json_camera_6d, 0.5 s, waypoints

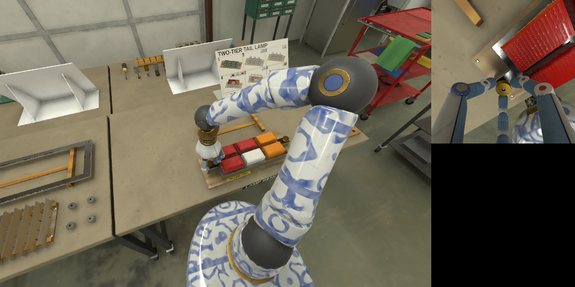R -25 78 731, 0 61 79, 67 59 -45, 29, tips 0 -22 146, 20 11 146, -20 11 146. Base. Camera 1547, 0 -61 -79
{"arm": {"position": [-0.025, 0.078, 0.731], "rotation": [0.744, -0.529, 0.408, 0.668, 0.590, -0.454], "gripper": 0.029, "thumb": [0.000, -0.022, 0.146], "index": [0.020, 0.011, 0.146], "middle": [-0.020, 0.011, 0.146]}, "base": [0.000, 0.000, 0.000]}

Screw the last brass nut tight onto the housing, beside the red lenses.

{"arm": {"position": [-0.025, 0.078, 0.732], "rotation": [0.958, -0.226, 0.174, 0.286, 0.759, -0.585], "gripper": 0.009, "thumb": [0.000, -0.017, 0.144], "index": [0.013, 0.007, 0.144], "middle": [-0.011, 0.006, 0.144]}, "base": [0.000, 0.000, 0.000]}
